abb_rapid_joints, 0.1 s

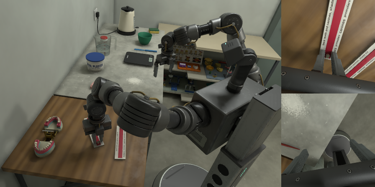R joints 150 -14 -130 90 -28 57 -155, 453 60 121, 0 0 -100, 0 -100 0, 110. L joints 19 128 -28 122 -67 28 102, 260 585 28, 0 0 -100, -18 -98 0, 18. Torso joints 569. Base. Camera -297 838 774, 61 -51 -61, -58 -81 10
T_ROB_R: MoveAbsJ [149.6,-13.7,-130.1,89.8,-28.1,57.1,-154.5], vmax, fine, tool0;
T_ROB_R: g_MoveTo 110.0;
T_ROB_L: MoveAbsJ [19.1,128.0,-27.6,122.0,-66.6,27.8,102.0], vmax, fine, tool0;
T_ROB_L: g_MoveTo 18.3;
Set_torso [569.3];
Set_base [0.0,0.0,0.0];

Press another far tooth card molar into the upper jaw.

T_ROB_L: MoveAbsJ [19.0,127.9,-27.5,122.0,-66.5,27.7,102.1], vmax, fine, tool0;
Set_base [0.0,-0.1,0.0];
